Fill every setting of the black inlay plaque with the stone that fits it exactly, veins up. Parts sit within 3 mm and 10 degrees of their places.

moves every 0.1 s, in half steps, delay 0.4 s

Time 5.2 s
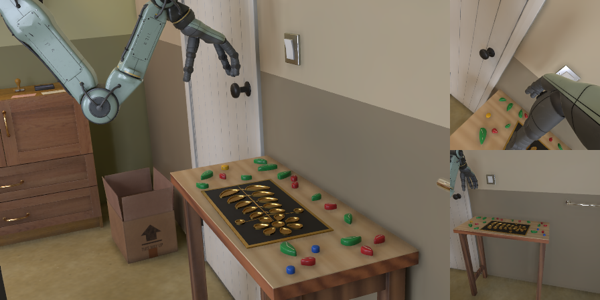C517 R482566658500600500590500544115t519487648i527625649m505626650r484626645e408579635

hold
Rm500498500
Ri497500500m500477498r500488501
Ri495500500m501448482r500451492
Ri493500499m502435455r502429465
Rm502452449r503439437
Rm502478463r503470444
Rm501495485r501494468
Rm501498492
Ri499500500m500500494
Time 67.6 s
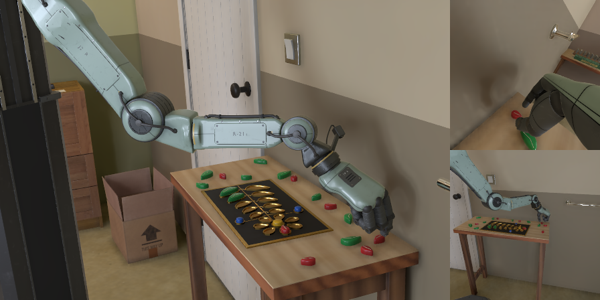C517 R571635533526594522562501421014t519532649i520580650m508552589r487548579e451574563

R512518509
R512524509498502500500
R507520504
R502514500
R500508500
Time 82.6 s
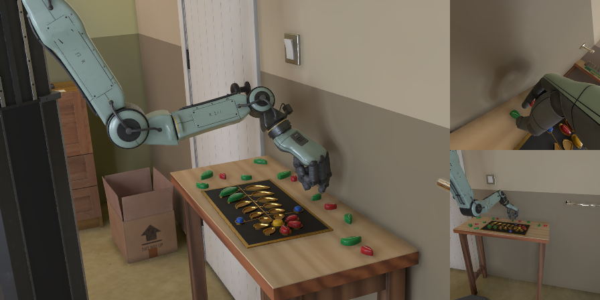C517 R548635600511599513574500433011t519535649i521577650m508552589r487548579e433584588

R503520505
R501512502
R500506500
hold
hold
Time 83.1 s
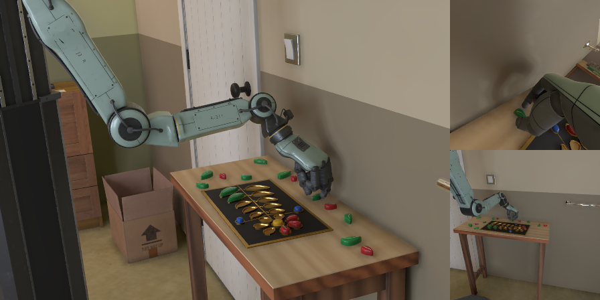C517 R549640601511598513575500434012t519534649i521578650m508552589r487548579e434584588

Rt500502500i500498500
Rt500505500i500495500
Rt500505500
Rt500505500i501494500
Rt500505500i501494500
Rt500505500
Rt500503499i500497499
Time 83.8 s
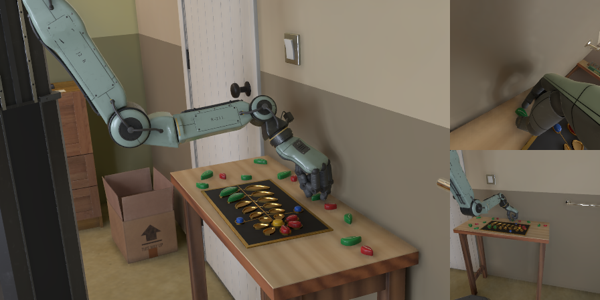C517 R549641601512598513575500434010t520535649i521576650m508552589r487548579e434584588

Rt501506498i501494498m500500497r500501498
Rt501507497i501492497m500500496r500500496
R500492500t501509497i502491497
R500478500i501492498m500500496r500500497
R500462500t501509498m500500496r500500497
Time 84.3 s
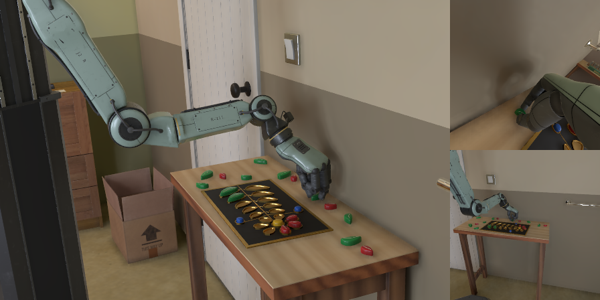C517 R549641601512598513575500434003t520540649i521572651m508552589r487548579e434584588

R500452498500496500500m500500496r500500497
R495458495500486500500m500500496r500500497
R490472491500474500500m500500496r500501497
R484488488500460500500
R479496483500450500500m500500497r500501497
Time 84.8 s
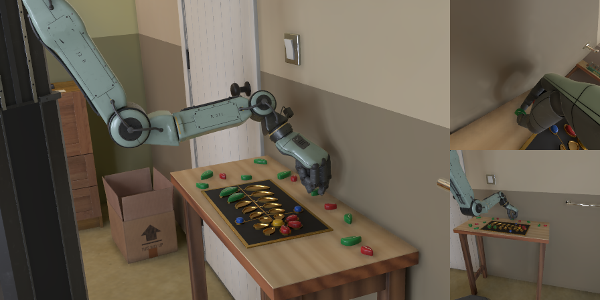C517 R549637601512598513575500434002t519540648i521571650m508553584r487549575e434584588

R478498480500446500500
R479500483500446500500m500501497r500501498
R479500483502446500500
R479500483502446500500r500502499
R477500482500444500500
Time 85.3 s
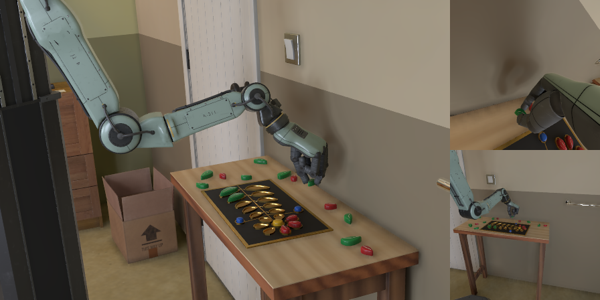C517 R546630599507599516591500460002t519540649i521571651m508553578r487550570e428586584

R477500482500442500500
R477500482502440500500
R475500482502438500500
R475500482500436502500
R475500482500436502500
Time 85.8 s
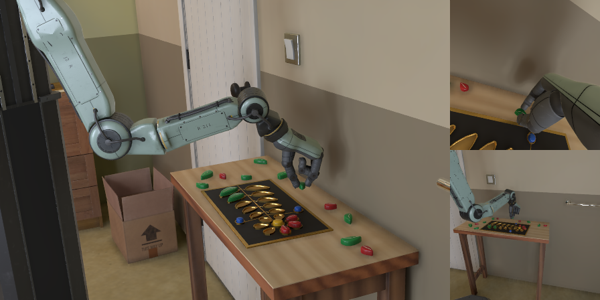C517 R539630594498599517599500511003t519540649i521571651m508554576r487552568e426587577

R475500484500436502500
R475502484500438502500
R473504483500438502500
R473510483500438502500
R477514484500440502500
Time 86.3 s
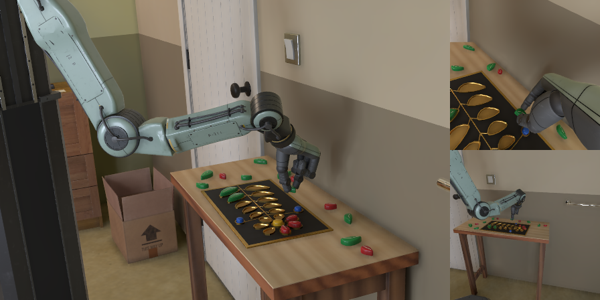C517 R532630589489599513576499565003t519540649i521571651m508554576r487552568e434584571

R478518487500448502500
R482518490500460502500
R487514493498474501500
R493506496498486501500
R498502500500494502500
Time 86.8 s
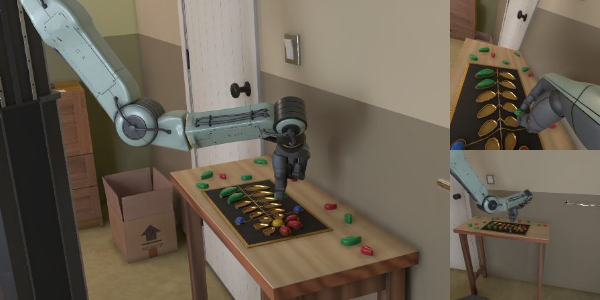C517 R525632584484599505526499596003t519540649i521571651m508554576r487552568e447577567

hold
hold
R500504500500504500500
R502510500500508500500
R502516500500510500500
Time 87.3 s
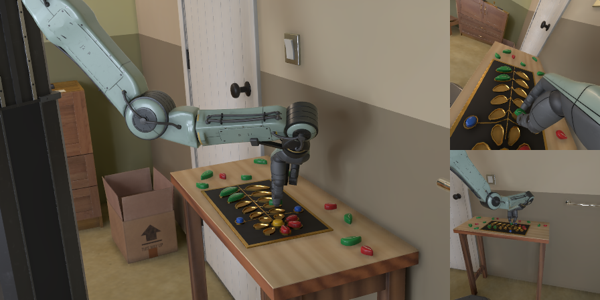C517 R522635583483598501504500600003t519540649i521571651m508554576r487552568e452573567

R502520500498508500500
R502518500
R500512500500502500500
hold
hold
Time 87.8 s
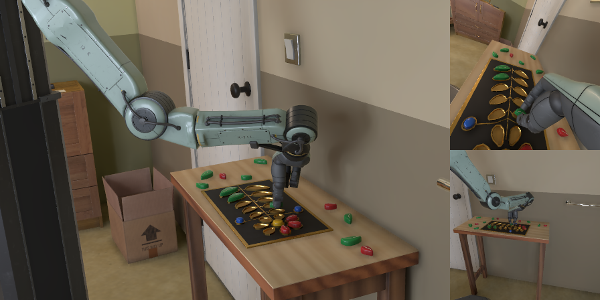C517 R523637583482598502508500600003t519540649i521571651m508554576r487552568e451574567

hold
R500502500t501504499i500496499
Rt500501500i500499500
Rt500499500i500501500
hold
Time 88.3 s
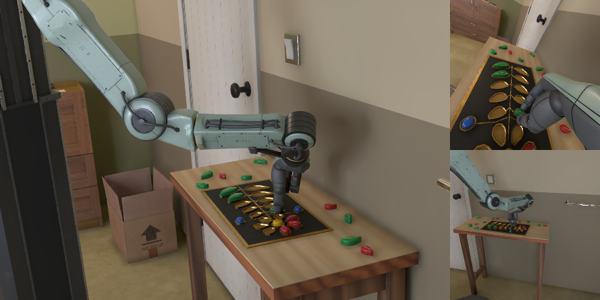C517 R523640583482598502511500599003t519540649i521571651m508554576r487552568e451574567

Rt500499500i500501500
R500500500t500499500i500502500
R500490500t500495500i499505500
R500480500i499506500
R502466500500500498500t500497500m500500502r500498504
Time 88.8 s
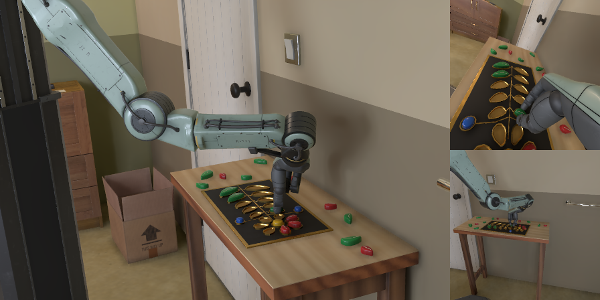C517 R523640583482598502511500599005t519539649i521572651m508554576r487552568e451574567

R508458500499500496500t500501500i500501500m500499509r500497507
R527464500499500487500m500499506r500497508
R548478505497500477500m500497506r500499507
R572496507496502464500m500500506r500500505
R591510507496502454500m500500506
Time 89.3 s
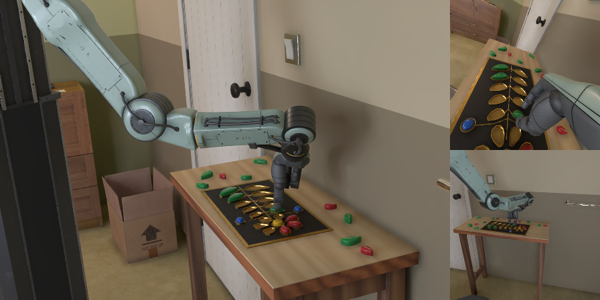C517 R523636583483599502511500599012t519534649i520578651m508554576r487551568e450575567

R591518507494502454500r500500502
R581518507496502456500m500501503
R559516503498502467500
R534512502497500479500
R514506501
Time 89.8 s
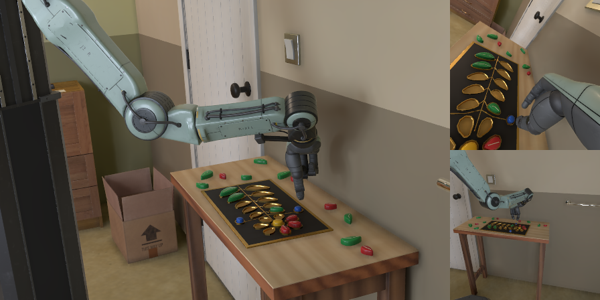C517 R540632584509600499512500599009t519536649i521577651m508552587r487549579e451574568

R502502500
hold
hold
R500502500t500498500i499502500
R500506500500502500500t500497500
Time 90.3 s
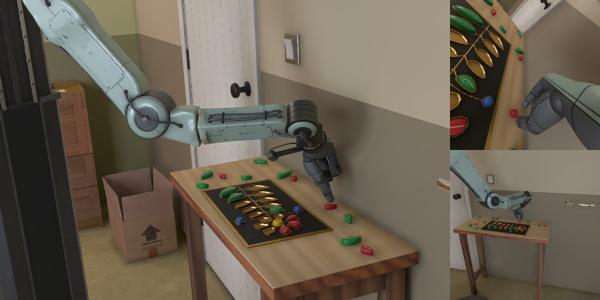C517 R555635585534594496512500599010t519536649i521577651m508553590r487549580e452574569

R500514500
R500520500500502500500
R500520500i500501499
R500518500
R500514500
R500508500
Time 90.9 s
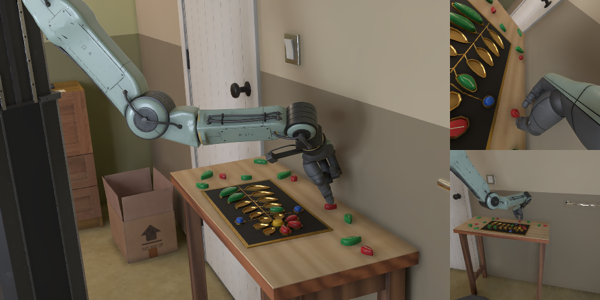C517 R555637585534594495513500599013t519533649i520579651m508553590r487549580e452574569

hold
hold
hold
Rt500504500i500498501
R500502500t500506500i500497501
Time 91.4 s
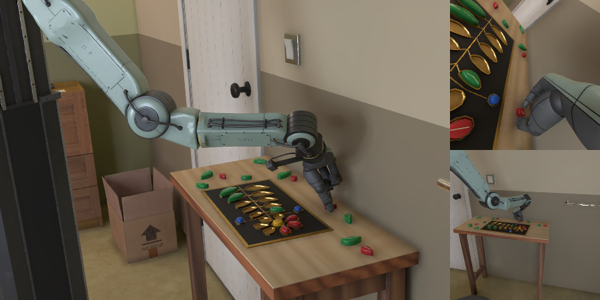C517 R555641585534594495514500599014t519533649i520579650m508553590r487549580e452574569

Ri500496500
Rt501505500i501493500
Rt500505500i501492500
Rt500505500
Rt500501500i501495499
Rt501505498i501492497m500500498r500500499
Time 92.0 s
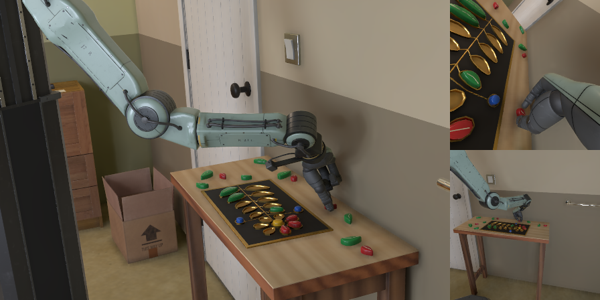C517 R555641585534594495514500599008t519538649i520578651m508553590r487549580e452574569

Rt501508497i502490496m500499496r500500496
R500504498500500500500
R500498500t501510498i501491498m500500496r500500496
R498488500t501509498m500500496r500500497
R498472500m500500496r500500497
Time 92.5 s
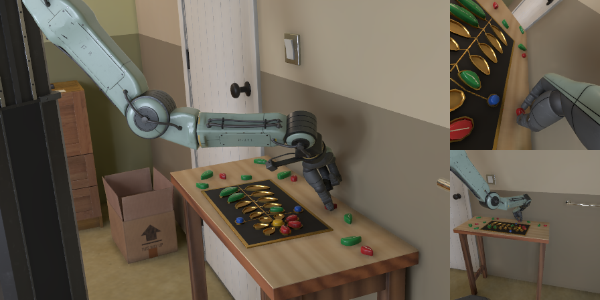C517 R555641585534594495514500599004t519540649i521573651m508553589r487549580e452574569

R499456498500502500500m500500496r500500497
R485452494500508500500m500500496r500501497
R464464487500516500500
R444482483500526500500m500500496r500501497
R429494477500534500500
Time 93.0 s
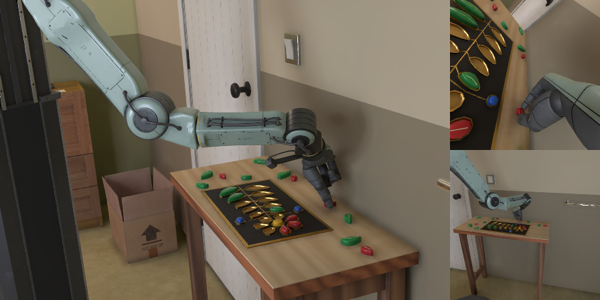C517 R555638585534594495514500599003t519541649i521573651m508552583r487549574e451574569

R418502475500538500500m500501497r500501497
R410508471500540502500
R407514468500544502500
R408520470500544500500
R414522472500540500500
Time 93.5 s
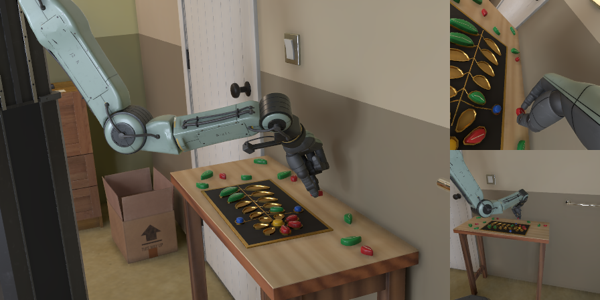C517 R544630581533594489533500595003t519541649i521573651m508553577r487550569e435584571

R437518479500530500500
R464512487500518500500
R483506494500508502500
hold
hold
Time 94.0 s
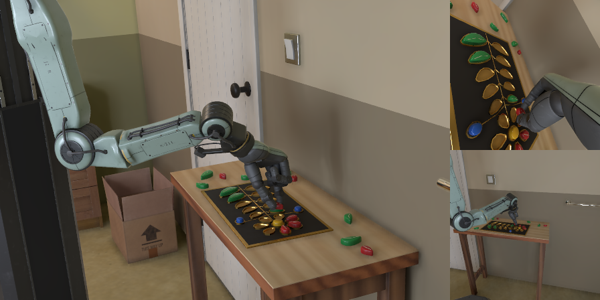C517 R518634572526594478567499574003t519541649i521573651m508554576r487551568e404592576

R500500500
hold
R500504500498502500500
R502508500497504497500
R500514500497506497500
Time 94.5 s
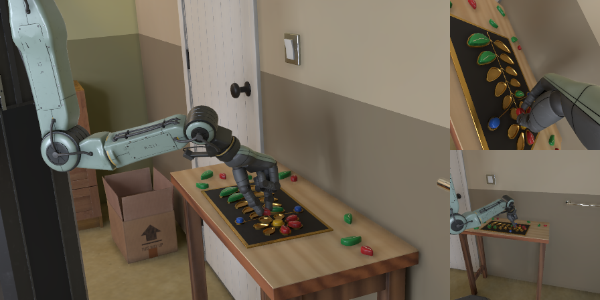C517 R513635570524594476573499569003t519541649i521573651m508554576r487551568e398593577

R500520502497506497500
R500518502497504497500
R500512500
R500506500
hold
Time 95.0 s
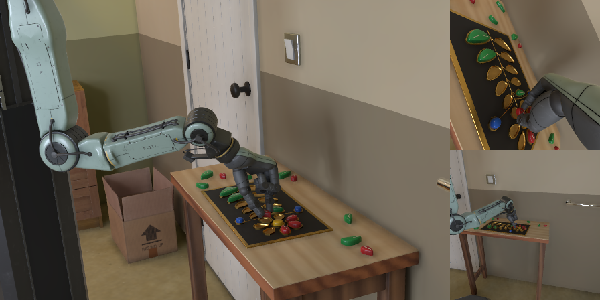C517 R513637570524593473575500566003t519541649i521573651m508554576r487551568e396593577

hold
R500502498t502508498i501492498r500501500
R500504498t501504499i501497499
Rt499500500i500501500r500499500
Rt500499500r500499500
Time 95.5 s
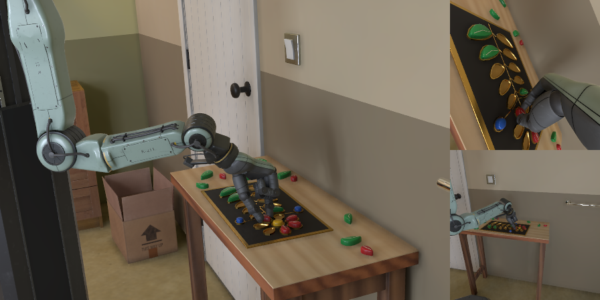C517 R513640570525593471576500565003t519541649i521573651m508554576r487551568e395593578

Rt500499500
Rt500499500i500501500
Rt500498500i499502500
Rt500495500i499506500m500500502r500500502
R500492500t500495499i499506499r500499506
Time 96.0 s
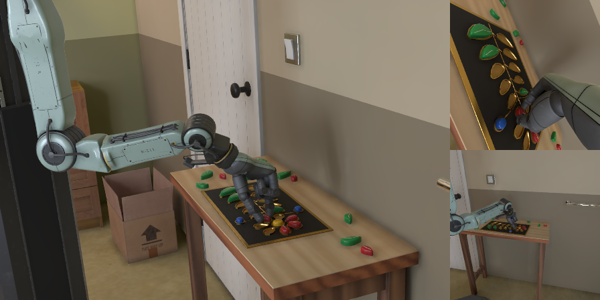C517 R513640570525593471576500565005t519539649i521574651m508554576r487550568e395593578

R500480500t500497499m500499508r500499506
R500466502i500501500m500499505r500499507
R498460508t500501500i500499500m499499509r500499506
R494464525503502503500i500498500r500499505
R487476548505504505500i500498500m499500506
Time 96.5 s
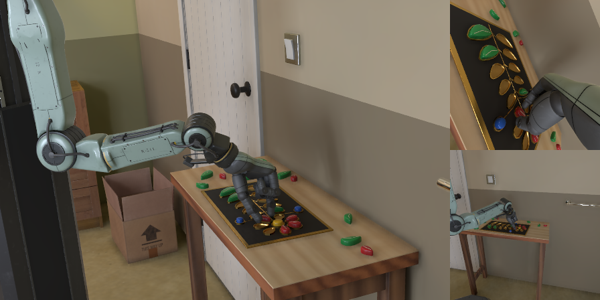C517 R513639570525593471576500565013t519534649i520579650m508554578r487550571e395593578

R478488575506506508500r500500502
R471496596510508509500
R468498610512508509500
R466500617514508509500
R466500619514508509500
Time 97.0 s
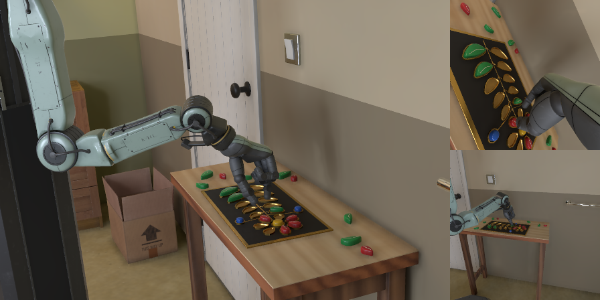C517 R512631576523594473577500564011t519535649i520578650m508552588r487548579e395593578

R464500617514508509500
R466500617514510509500
R466502619516510510500
R466508619517508508500
R465514613515508508500
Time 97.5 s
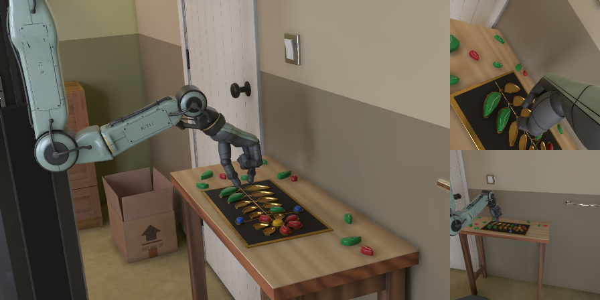C517 R501630610512598482582501557011t519535649i521578650m508552589r487548580e392593577

R470518600515508508500
R476520583513506507500
R483516556509504504500
R491508531
R495504513504500501500
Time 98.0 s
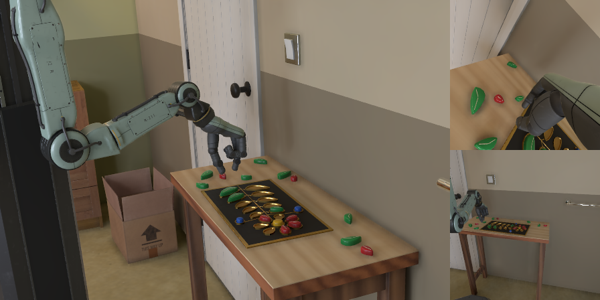C517 R491632643503600494587500549011t519535649i521578650m508552589r487548580e396593579

hold
hold
hold
R500504500t501498500i500501500
R500508502i500502500
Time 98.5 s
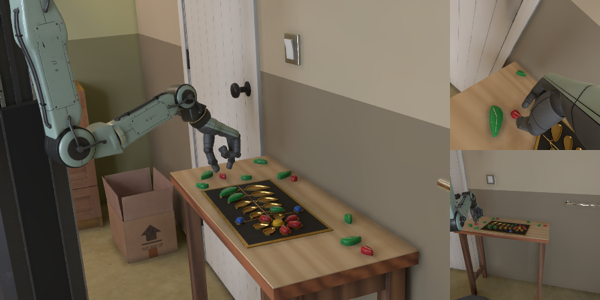C517 R488635654500600500588500547011t519535649i521578650m508552589r487548580e398593582

R497512503500502500500
R497516505t500499500
R497520503
R500520502
R500514500
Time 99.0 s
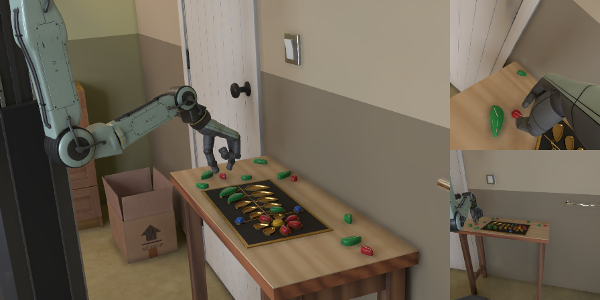C517 R488636654500600500589500547013t520533649i521579650m507552589r487548580e398593582

R500508500
hold
R500502500
hold
Ri499501500
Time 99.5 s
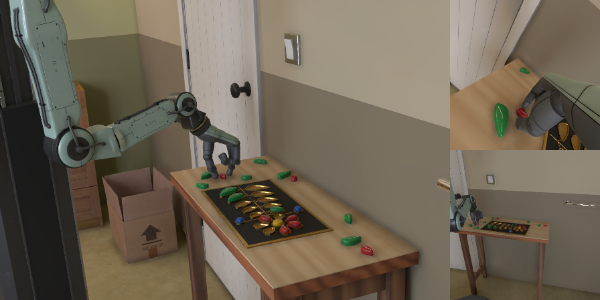C517 R487641655500600500589500546014t520533649i521579650m507552589r487548580e398593582

Rt500502500i500498500
Rt500505500i500495500
hold
Rt500504500i501494500
Rt500504500i501494500
Ri501494500
Rt499504500
Rt500502499i501495498r500500499
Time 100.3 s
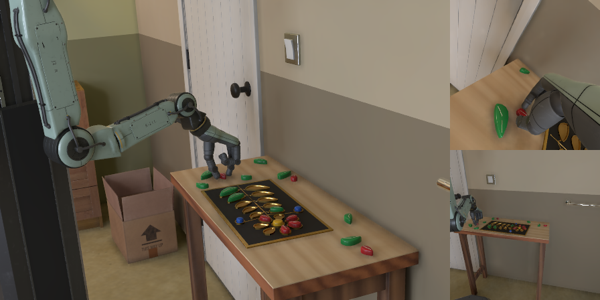C517 R488641655500600500589500546008t520537649i521576650m507552589r487548580e397593582

Rt500506498i501491497m501500497r500500497
Rt501507498m501500496r500500496
Rt501509498i501492498
R500492500m500500496r500500497
R500480498t501508498m500500496r500500497
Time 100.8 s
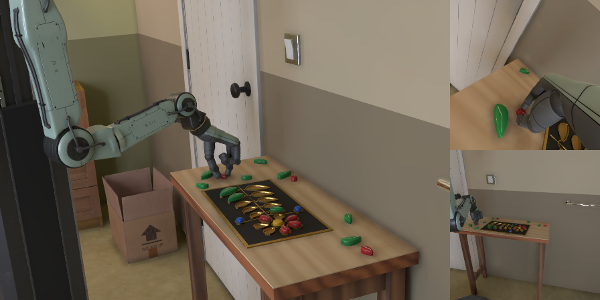C517 R488641655500600500589500546004t519539649i521572651m507552589r487548579e397593582

R500462498500502500500t501507498i501493498m500500496r500500497
R502454492t501504499i501496499m500500496r500500497
R512458474500506500500r500501498
R522472452500510500500i500496499m500500499
R532486425500516500500m500500501r500501500
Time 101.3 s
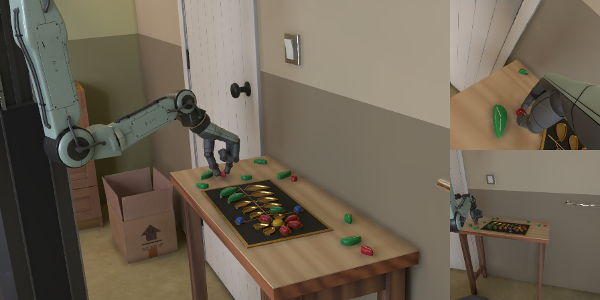C517 R487639655500600500589500546004t519539649i521572650m508553583r487549574e398593582

R539496404498520501500
R546500392498522501500
R550500384498524500500
R551500380499526498500t501506498i501494498
R549500380499526498500t501507498i501493498m500500499r500501499
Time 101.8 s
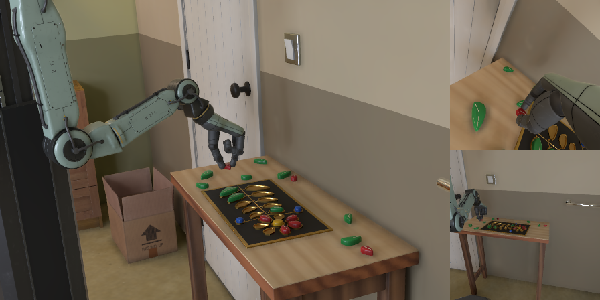C517 R493630642500600500593500536004t520539649i521572651m508553580r487550572e397593580

R549502380498526500500m500501498r500501498
R551502380498526500500t501508498i501492498m500501497r500501497
R551508380498526500500m500501497
R550514384498524500500r499501498
R545518397498522500500m500500498
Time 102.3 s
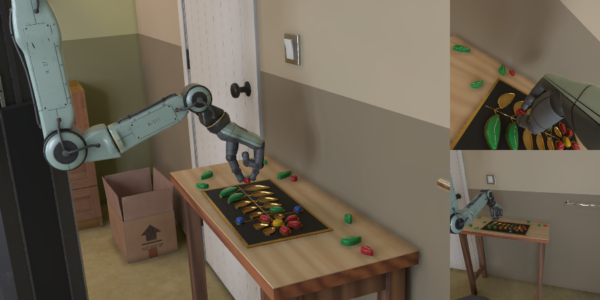C517 R505630613500600501599500516004t520539648i521572650m508553581r487550572e396593579

R536518416496520499500
R524516442496514499500
R516508467
R507504487499502498500
R500502498t501507498i501494498
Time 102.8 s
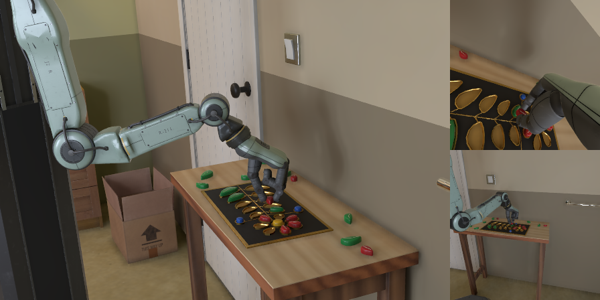C517 R518633581499600501600501493005t520539648i521571650m508554577r486552568e404592578

Rt501505499i501496499m500500501r500499501
Ri501497499m500499503r501499502
Rt501504499m500499504r501499503
R502504500500502500500i500496499m500499504r500499503
R504508501
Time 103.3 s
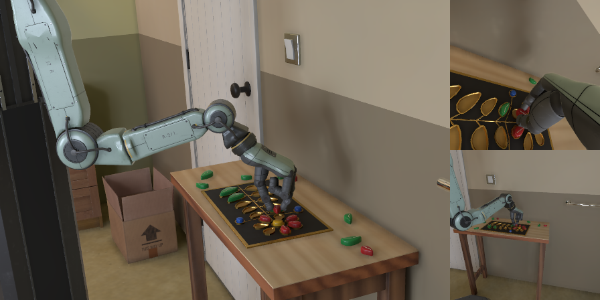C517 R522635572500600500599500487005t520539648i521571650m509554576r486552568e406592577

R506512499500502500500
R504516499
R502516500500502500500
R500510500
R500504500
